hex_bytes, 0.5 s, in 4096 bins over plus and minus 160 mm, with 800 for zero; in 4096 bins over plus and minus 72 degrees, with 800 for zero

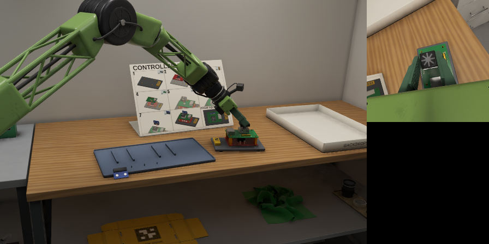R 244 491 1396, 70 71 6, 8 0 -100, 35. Base. Camera 1402, 1 33 94, 100 -2 0

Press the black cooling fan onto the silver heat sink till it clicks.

795800866800800800BEC800800800
